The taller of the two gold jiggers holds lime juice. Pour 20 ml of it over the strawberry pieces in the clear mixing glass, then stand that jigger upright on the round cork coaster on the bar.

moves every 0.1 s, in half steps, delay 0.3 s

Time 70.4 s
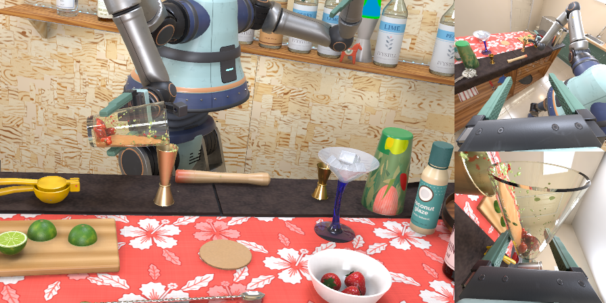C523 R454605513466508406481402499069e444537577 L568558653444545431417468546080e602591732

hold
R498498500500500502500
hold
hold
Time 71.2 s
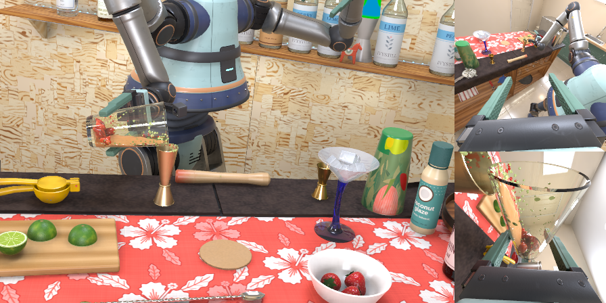C523 R454605513466508406482402499069e444537577 L568558653444545431417468546080e602591732

R498500502501500494500
R496502502499500490500
R496504500499500488500
R492504499501500486500
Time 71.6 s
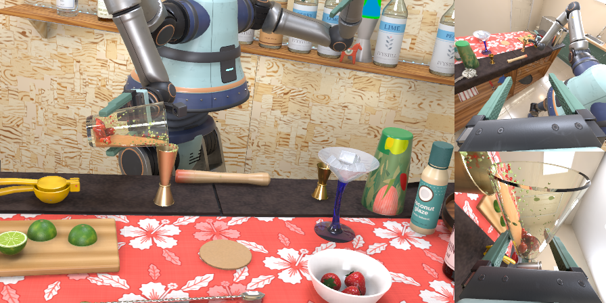C523 R454605513466508406481402498069e444537577 L568558653444545431417468546080e602591732

R490504501502500484500
R490504501502500482500
R490504501502500482500
R490502499500500484500
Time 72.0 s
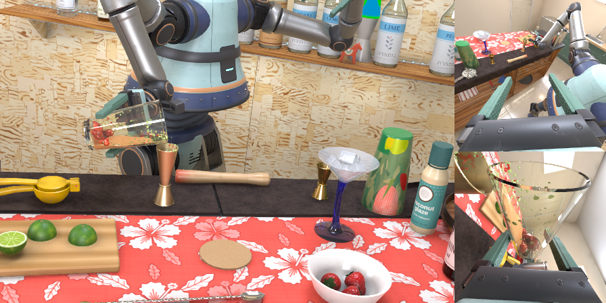C523 R453606513467511406473404498069e441537578 L568558653444545431417468546080e602591732

R490500499499500486500
hold
R500498502
hold
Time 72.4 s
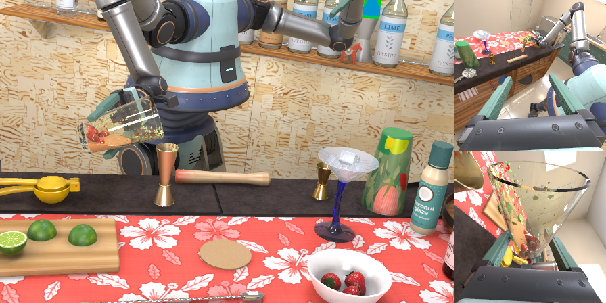C523 R450608513469516406461408497069e437536580 L568558653444545431417468546080e602591732

hold
hold
hold
hold
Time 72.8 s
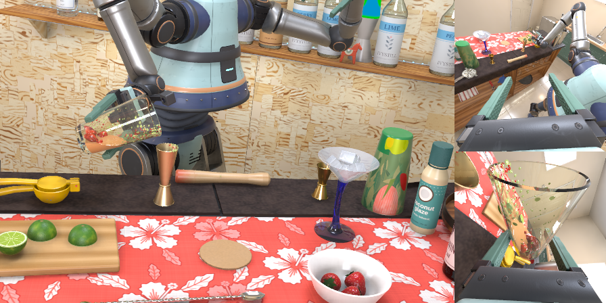C523 R450608513470517406457410497069e436535581 L568558653444545431417468546080e602591732

hold
hold
hold
hold
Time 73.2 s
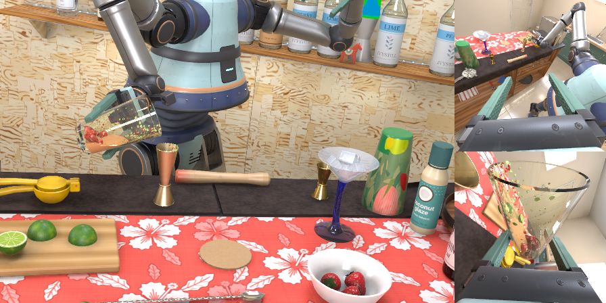C523 R450608513470517406457410497069e436535581 L568558653444545431417468546080e602591732

hold
hold
hold
hold
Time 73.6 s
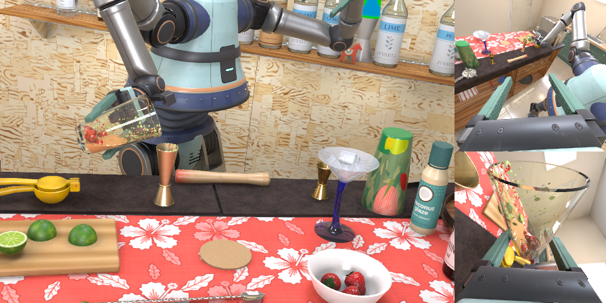C523 R450608513470517406457410497069e436535581 L568558653444545431417468546080e602591732

hold
hold
hold
hold
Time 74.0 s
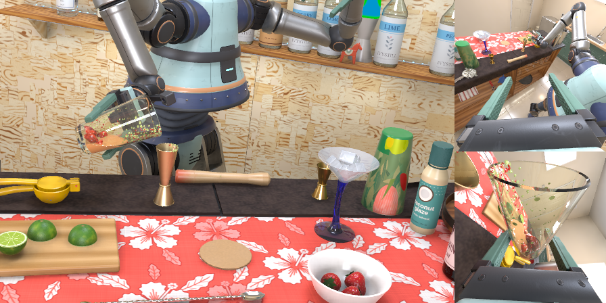C523 R450608513470517406457410497069e436535581 L568558653444545431417468546080e602591732

hold
hold
hold
hold
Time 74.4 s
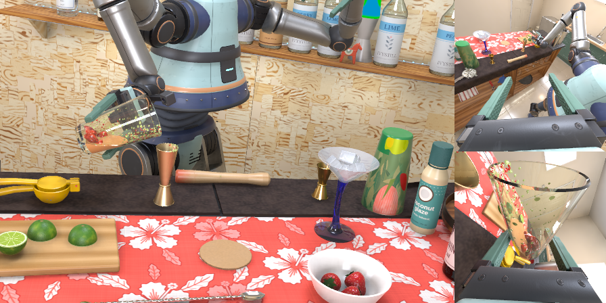C523 R450608513470517406457410497069e436535581 L568558653444545431417468546080e602591732

hold
hold
hold
hold
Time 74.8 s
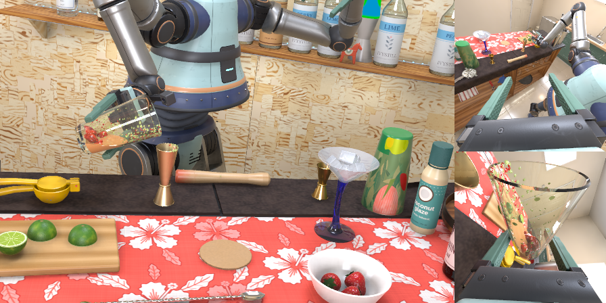C523 R450608513470517406457410497069e436535581 L568558653444545431417468546080e602591732

hold
R500496500500500502500
R502496500499500506500
R502494500499500508500
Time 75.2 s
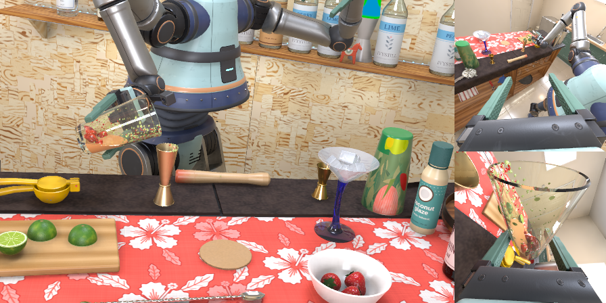C523 R450608513470517406457410497069e436535581 L568558653444545431417468546080e602591732

R502496502499500510500
R504494502499500510500
R506496501499500510500
R506496501499500512500
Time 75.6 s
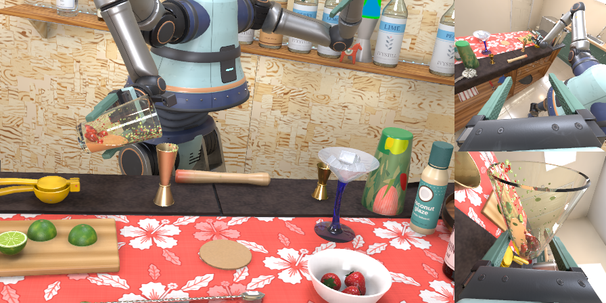C523 R450608513469516406460408497069e437535580 L568558653444545431417468546080e602591732

R506496501499500512500
R506494501499500510500
R504494502499500508500
R504494502499500508500
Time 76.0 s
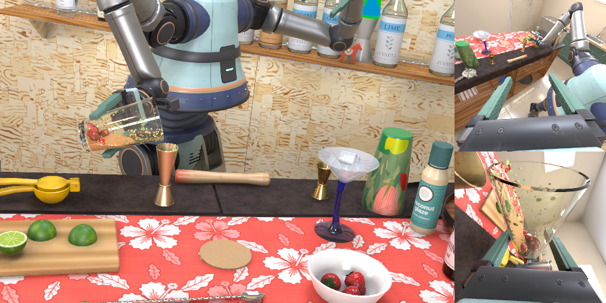C523 R451607513468513406469405498069e439536579 L568558653444545431417468546080e602591732

R504496500499500508500
R504496500499500508500
R504496500499500506500
R502494500500500504500
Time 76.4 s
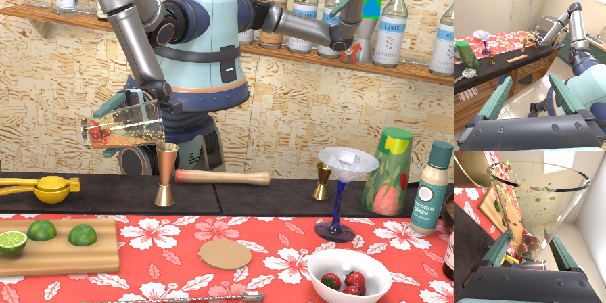C523 R452606513467510406476403498069e441537578 L568558653444545431417468546080e602591732

R502494500
R500494502500500502500
R502494502500500502500e510494501
R500496500500500502500
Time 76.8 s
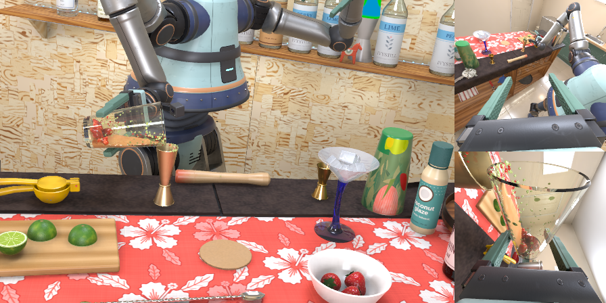C523 R453605513466508406481402499069e442537577 L568558653444545431417468546080e602591732

R500496500500500502500
hold
hold
hold
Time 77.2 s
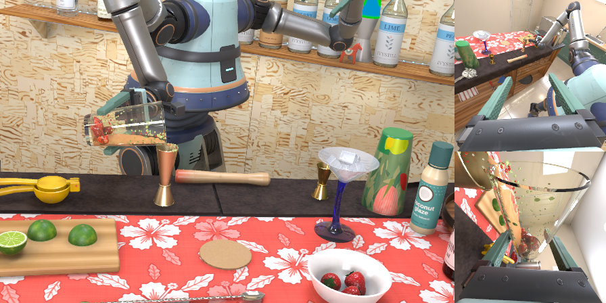C523 R453605513466507406483402499069e444536577 L568558653444545431417468546080e602591732

hold
hold
hold
hold
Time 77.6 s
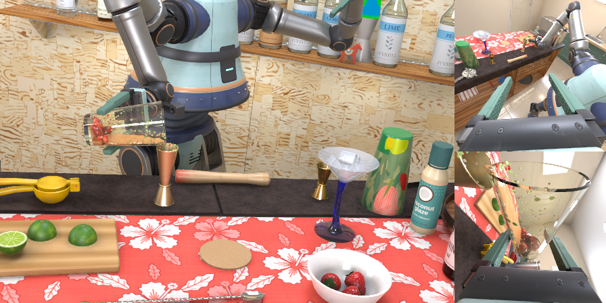C523 R453604513466507406483401499069e444536577 L568558653444545431417468546080e602591732

R502498500500500502500
hold
hold
R500496502
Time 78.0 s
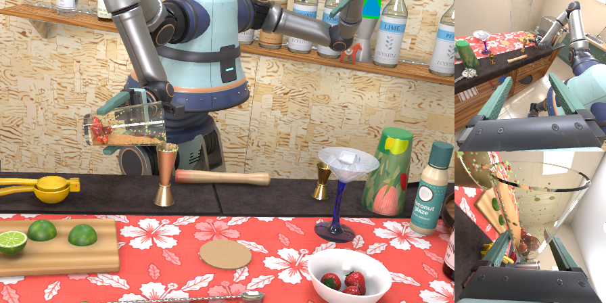C523 R453604513466507406483401499069e444536577 L568558653444545431417468546080e602591732

hold
hold
hold
hold
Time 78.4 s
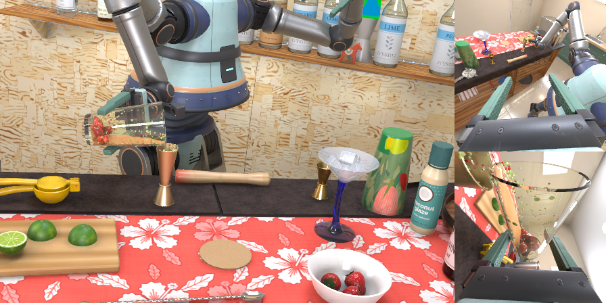C523 R453604513466507406484401499069e444536577 L568558653444545431417468546080e602591732

hold
hold
hold
hold
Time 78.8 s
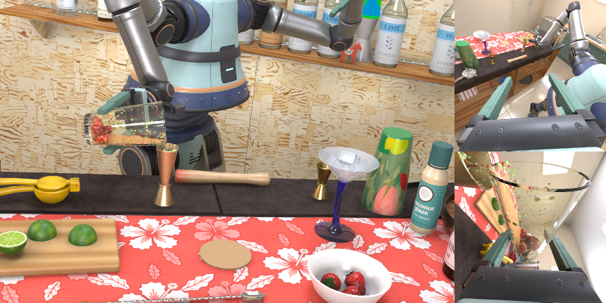C523 R453604513466507406484401499069e444536577 L568558653444545431417468546080e602591732

hold
hold
hold
hold
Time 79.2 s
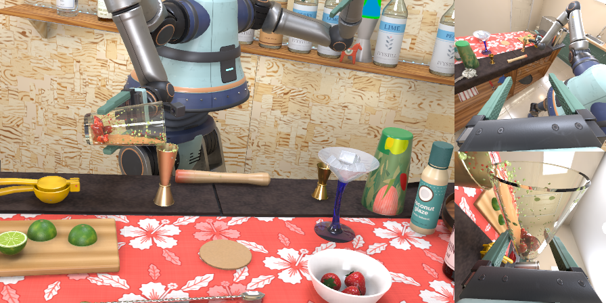C523 R453604513466507406484401499069e444536577 L568558653444545431417468546080e602591732

R500500500500500496500
R498502500499500492500
R496504500499500490500
R496504502501500486500
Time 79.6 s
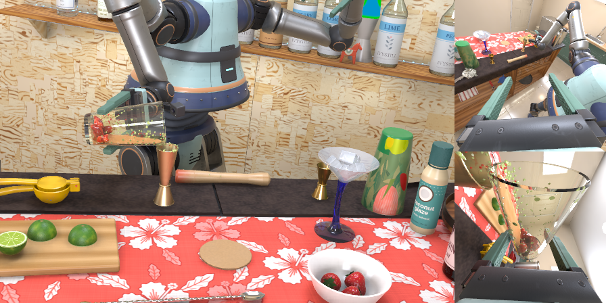C523 R453604513466507406484401499069e444536577 L568558653444545431417468546080e602591732

R496504502502500484500
R494504501502500482500
R490504499500500482500
R490504499500500482500
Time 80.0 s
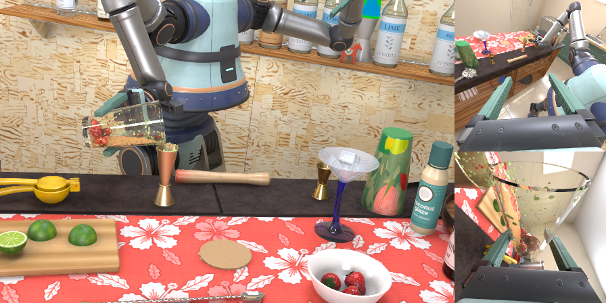C523 R452605513466509406478402499069e442536578 L568558653444545431417468546080e602591732

R492504501502500484500
R494502501501500486500
hold
hold
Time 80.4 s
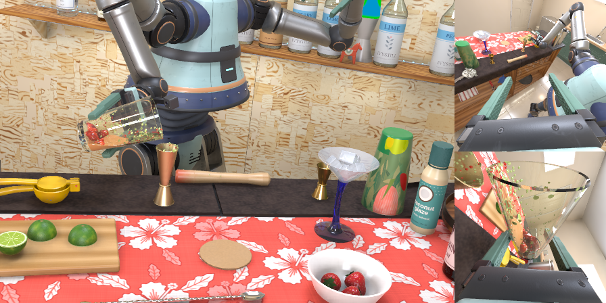C523 R450607513468514406464407498069e438536580 L568558653444545431417468546080e602591732

hold
hold
R500498500500500498500
hold
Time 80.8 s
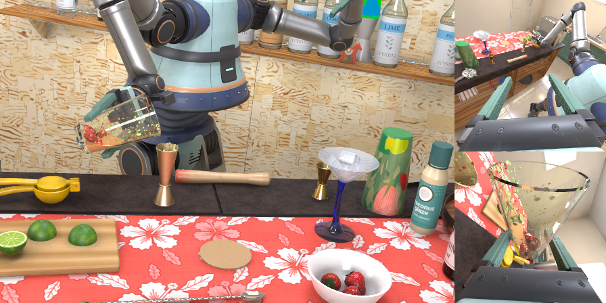C523 R449608513469517406458409497069e436535581 L568558653444545431417468546080e602591732

hold
hold
hold
hold
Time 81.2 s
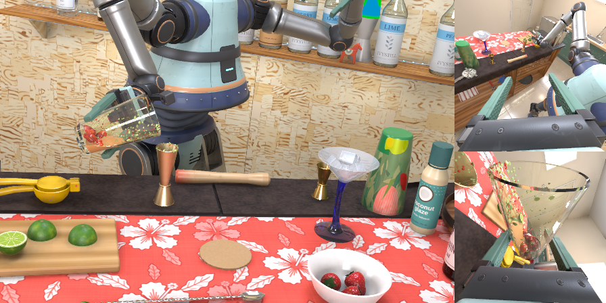C523 R449608513469517406458409497069e436535581 L568558653444545431417468546080e602591732

hold
hold
hold
hold
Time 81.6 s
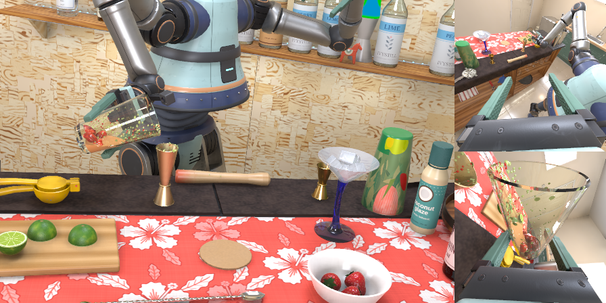C523 R449608513469517406458409497069e436535581 L568558653444545431417468546080e602591732

hold
hold
hold
hold
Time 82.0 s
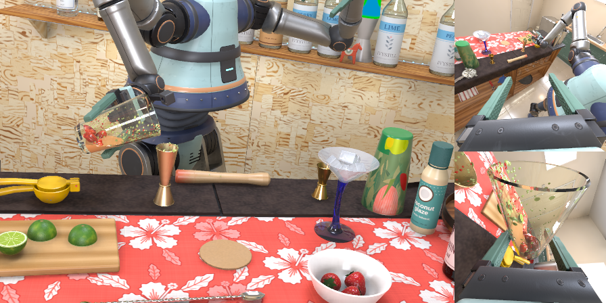C523 R449608513469517406458409497069e436535581 L568558653444545431417468546080e602591732

hold
hold
hold
hold
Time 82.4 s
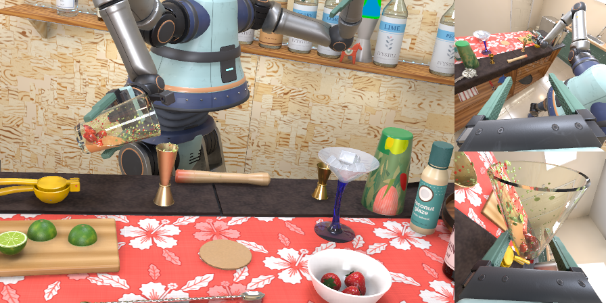C523 R449608513469517406458409497069e436535581 L568558653444545431417468546080e602591732

hold
hold
hold
hold
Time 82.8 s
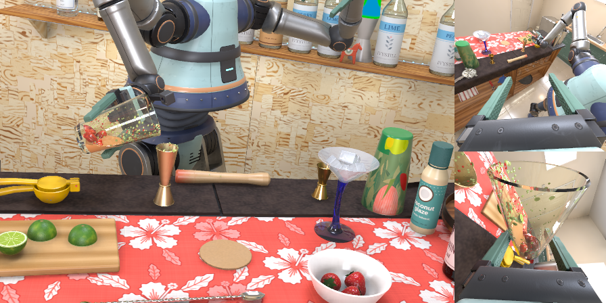C523 R449608513469517406458409497069e436535581 L568558653444545431417468546080e602591732

hold
hold
hold
hold
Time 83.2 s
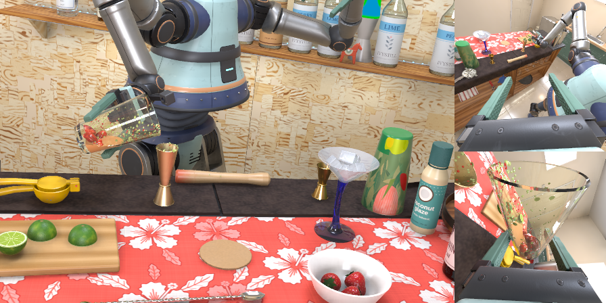C523 R449608513469517406458409497069e436535581 L568558653444545431417468546080e602591732

hold
hold
hold
hold
